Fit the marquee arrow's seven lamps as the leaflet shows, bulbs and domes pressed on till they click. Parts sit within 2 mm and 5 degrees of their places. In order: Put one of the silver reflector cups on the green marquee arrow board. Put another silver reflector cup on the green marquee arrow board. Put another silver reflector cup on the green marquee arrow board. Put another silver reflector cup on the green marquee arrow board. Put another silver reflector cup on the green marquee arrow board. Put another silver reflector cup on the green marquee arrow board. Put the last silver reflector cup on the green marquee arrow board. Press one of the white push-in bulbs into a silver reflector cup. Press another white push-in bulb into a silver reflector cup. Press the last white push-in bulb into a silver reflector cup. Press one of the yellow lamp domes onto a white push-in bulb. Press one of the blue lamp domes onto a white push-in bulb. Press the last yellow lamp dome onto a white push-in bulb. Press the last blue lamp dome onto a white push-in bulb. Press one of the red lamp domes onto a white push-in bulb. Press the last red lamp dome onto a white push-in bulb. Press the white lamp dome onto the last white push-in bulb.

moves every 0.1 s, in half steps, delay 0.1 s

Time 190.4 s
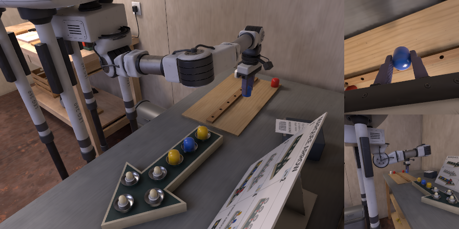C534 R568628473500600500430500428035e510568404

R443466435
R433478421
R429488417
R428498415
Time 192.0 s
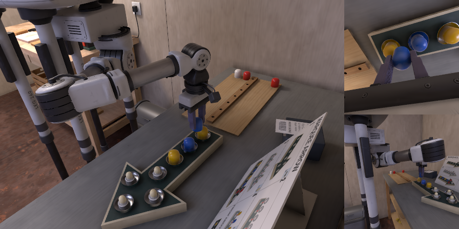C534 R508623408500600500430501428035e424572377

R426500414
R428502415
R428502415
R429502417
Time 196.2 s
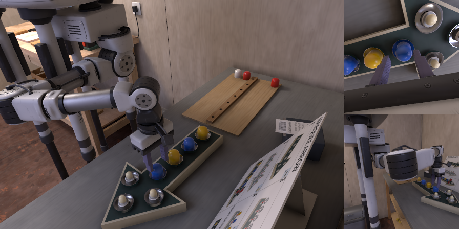C534 R482628379501600500430500429047e392579390

R561476568e562484465
R573486579
R579494584498500498500
R580498587
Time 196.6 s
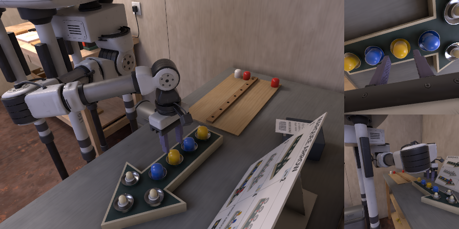C534 R496624393501600499430500429047e406576382

R578500586
R578500586
R578500586500498498500
R580500587
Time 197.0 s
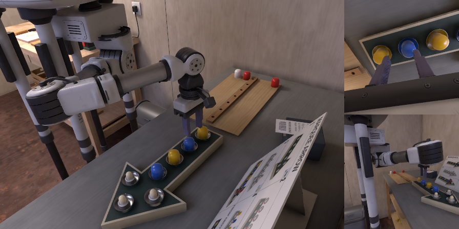C534 R514624412502600498430500428047e429572376

R580500587
R580500587500500498500
R579500584
R579500584498500498500
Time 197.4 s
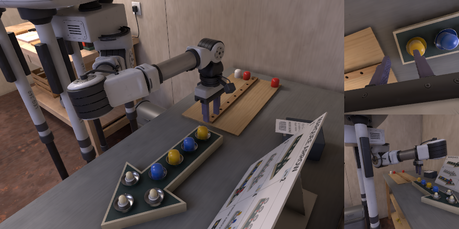C534 R531624429502600498430500428047e455568375

R578498586
R580498587
R580500587500500498500
R579500584
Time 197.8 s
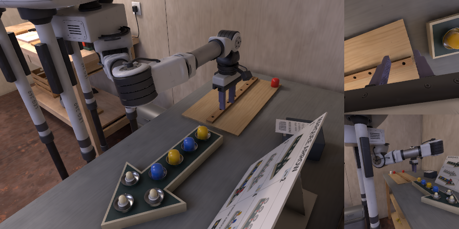C534 R546624444503600497430499428047e480566383

R578500586
R578500586498500498500e598502565
R580500587e594506573
R581500585
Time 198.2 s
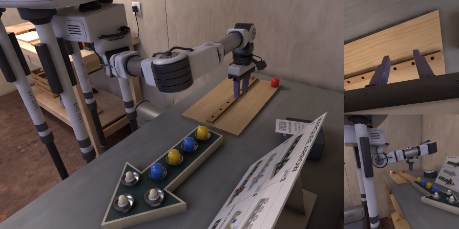C534 R562624462503600496430499428047e501566396

R581500585500500498500
R581498585
R580498587
R580500587499500496500
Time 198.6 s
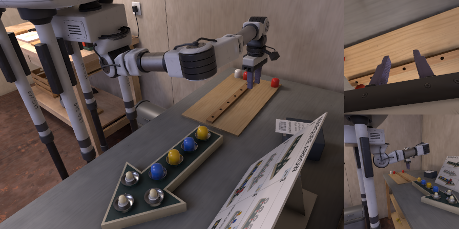C534 R579624479503600495430499428047e517566414

R580500587
R581500585
R581502583
R581508583
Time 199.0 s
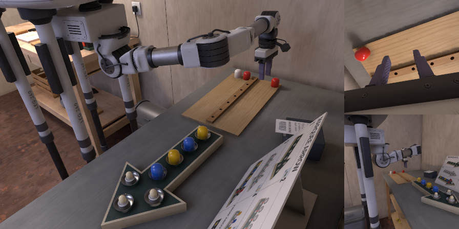C534 R595624496504600495430499429047e528568436

R579516582498498498500
R570534573
R560548561
R543552541501500496500
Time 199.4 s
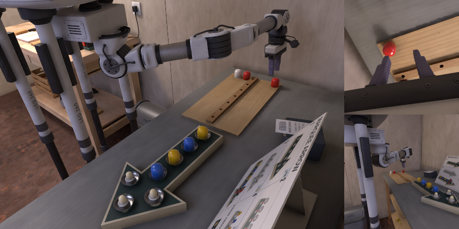C534 R611631512505600494430499428047e534573461

R528544526
R515526510
hold
hold
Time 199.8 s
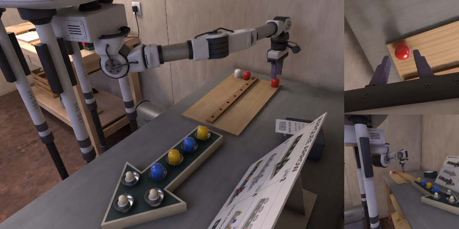C534 R613636514506600494430500428047e534577469

hold
hold
R500520498
R500540498
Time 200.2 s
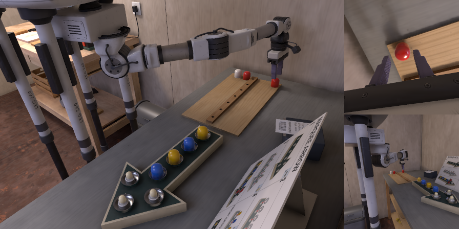C534 R613636514506600494431500428047e534577468

R500548498
R502536498
R500518500
hold
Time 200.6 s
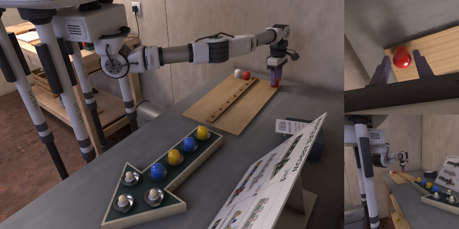C534 R614644514506600494430500428047e534581468

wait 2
R500500500500500500460
R500500500500500500460
R500500500500500500460
hold
R500500500500500500463
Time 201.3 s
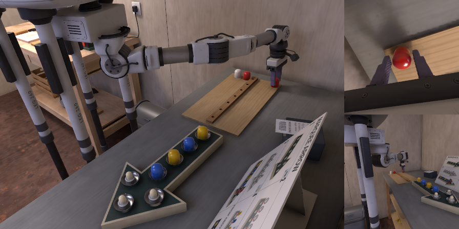C534 R613644514506600494431500428035e534581468

hold
R500490500
R500472500
R500448498
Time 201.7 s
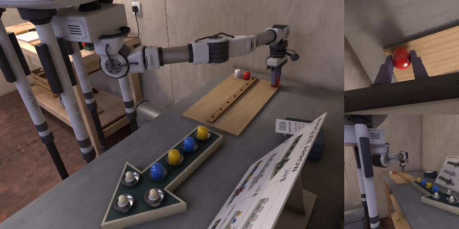C534 R614642514506600494431500428034e534580468

R497430495
R488426486
R476434472498502500500
R463450452
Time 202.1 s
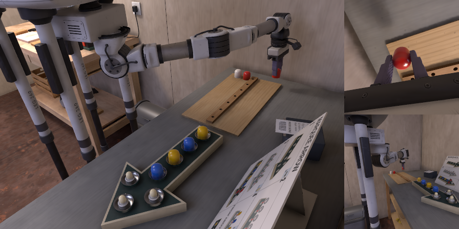C534 R611628511507600494430500428034e534572462

R445462433500502502500
R433478417502502502500
R428488413502504502500
R426496410
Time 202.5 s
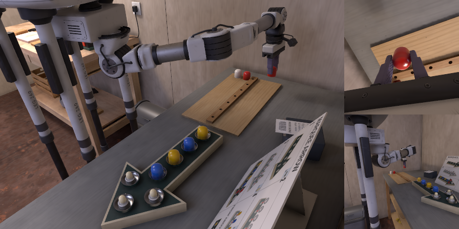C534 R599623496507600494429501430034e529567438

R426500410500502502500
R425502408500502502500
R424502410500504502500
R426500410
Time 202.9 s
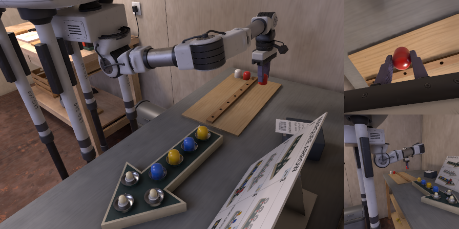C534 R583622479507600494428501431034e518564416

R426500410500504502500e433504407
R427500408e428504413
R427502408500502502500
R426502410500502502500
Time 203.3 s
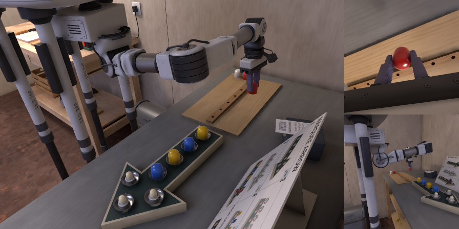C534 R566622458506600493426500432034e503564398

R426502410500504502500
R427502408
R427500408
R428500411500502502500
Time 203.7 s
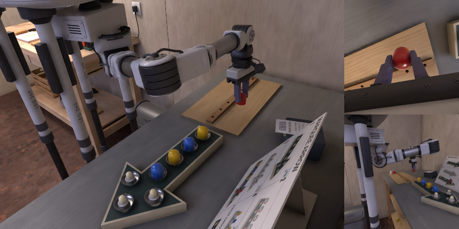C534 R552622443506600493425500434034e483564385

R428500411500504502500
R428502411
R426500410500504500500
R426500410
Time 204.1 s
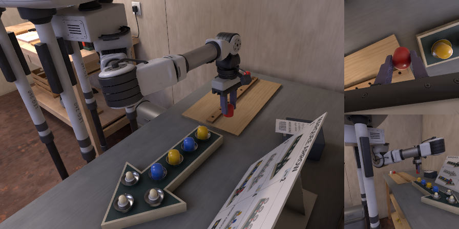C534 R537623425506600493424500435034e460565377

R426500410500504502500
R428500411
R428500411500504500500
R428500411
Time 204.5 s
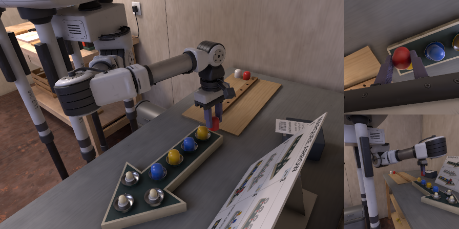C534 R522622407505600494422500437034e436568375

R426500410
R428500411500502502500
R428500411500504502500e408520523
R429500409
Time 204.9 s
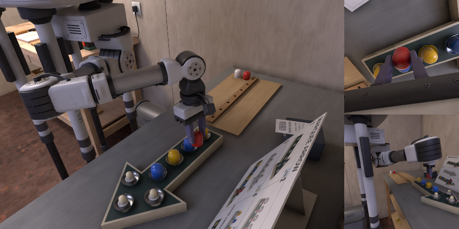C534 R507623389505600494421500438034e415571379

R427500408498504500500
R426500410
R428500411
R432502413500502502500
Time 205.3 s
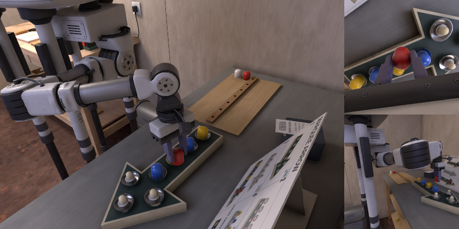C534 R491623371506600493420500440034e399574386

R435506418500504502500
R443508431
R457510447
R474508468
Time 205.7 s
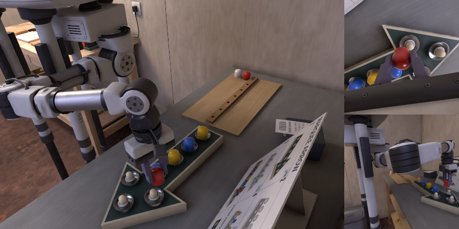C534 R479624358505600494419500441034e392576390

R488504486
hold
hold
hold
R500520500
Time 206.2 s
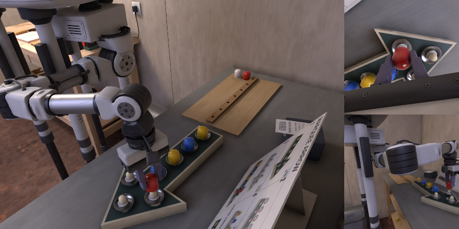C534 R477625356505600493419500441034e391576391

R500538500
R500544500500502498500
R500536500
R500528500
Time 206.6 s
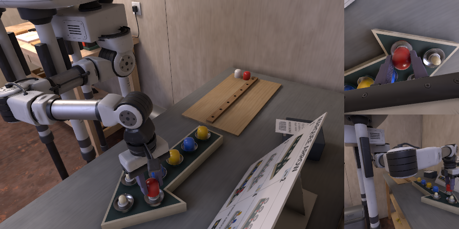C534 R477632356505600493419500442034e390580391

R500522500
R500518500
R502518500
R502518500
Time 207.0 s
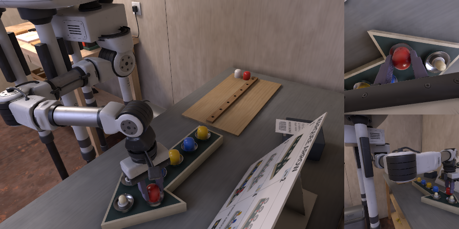C534 R478636356505600493419500442034e390582391

R500520500
R500522500
R500526500
hold
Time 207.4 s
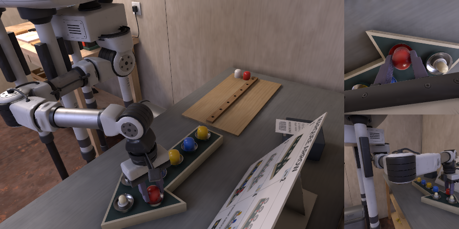C534 R477637356505600493419500442034e390583391

hold
R502516500
R502508500
R500500500
R500496500
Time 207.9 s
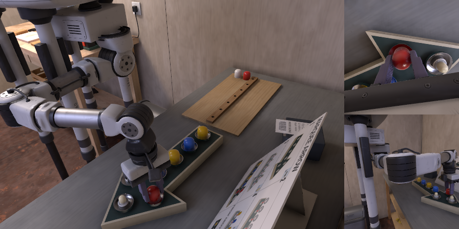C534 R477637356505600493419500442034e390583391

hold
hold
R500494500500500500513
hold
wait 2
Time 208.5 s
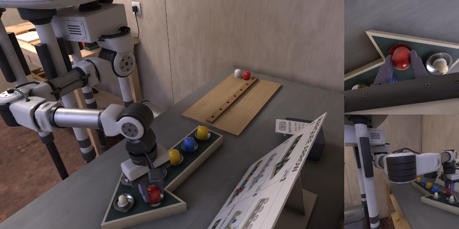C534 R478636356505600493419500442046e390582392

hold
hold
R500490500
R500468502
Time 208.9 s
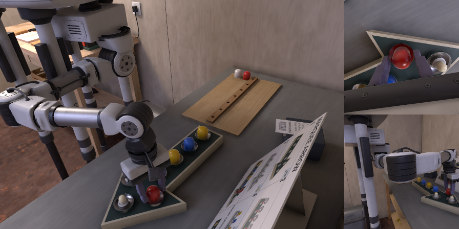C534 R477635356505600493419500442047e390582391

R505454509
R511452520
R522462542502498502500e516486490
R537470566e524484485
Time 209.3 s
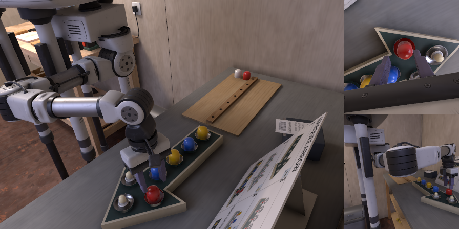C534 R480626360505600493419500442047e391577391

R548480586e529486482
R555490595
R556496599502498500500
R556500601
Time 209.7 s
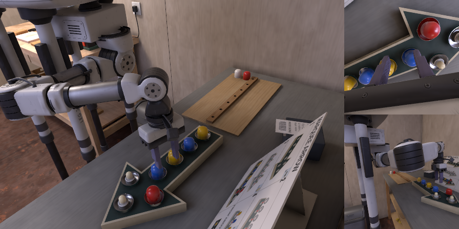C534 R491624378504600493419500441047e399574386

R556500601502498500500
R556500601502498500500
R556500599
R556502599502498500500
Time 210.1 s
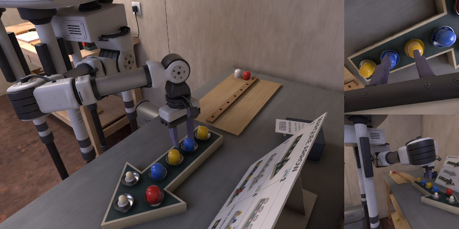C534 R503624398504600494420500440047e413571380

R554502601
R556500601502498500500
R556500599
R556500599504498501500
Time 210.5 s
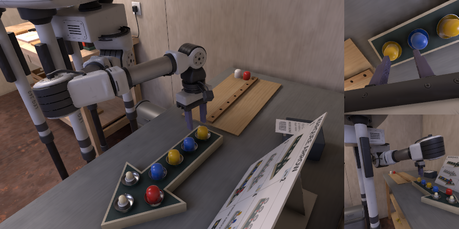C534 R515624418504600495421500439047e435567375

R554500601
R556500601502498502500
R556500599
R556500599502498500500
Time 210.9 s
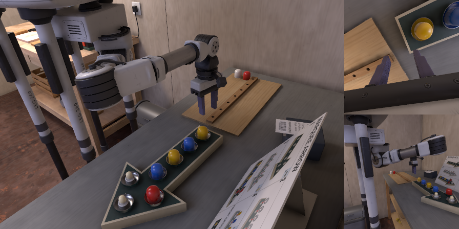C534 R528624441502600496421499438047e461563377

R556500599
R556500601502498500500
R556500599
R556500599
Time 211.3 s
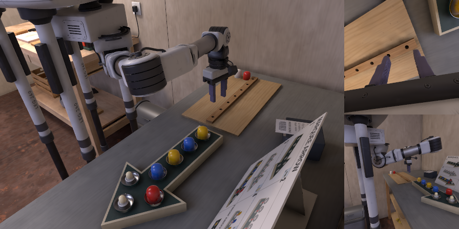C534 R539624458502600496422499438047e486561387

R556500599502498500500
R556500601
R558498601
R556498599502498498500
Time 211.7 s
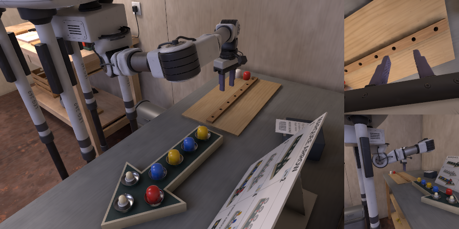C534 R552624481501600497422499437047e506560402

R556500599
R556500599502498500500
R558500601
R558500600502498500500
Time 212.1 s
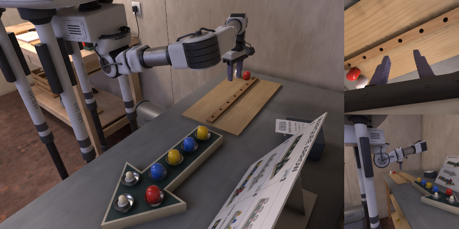C534 R564624501500600498423499436047e520561420

R556500599
R556500599
R556504599502498500500
R556514597
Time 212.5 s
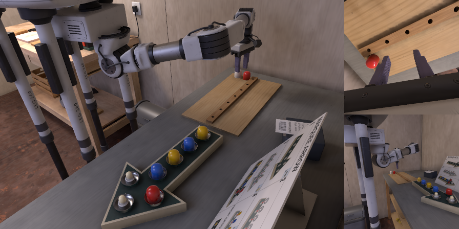C534 R574624519500600498424499435047e530564441

R554528589
R545544577502500498500
R536552560
R524548540502498498500
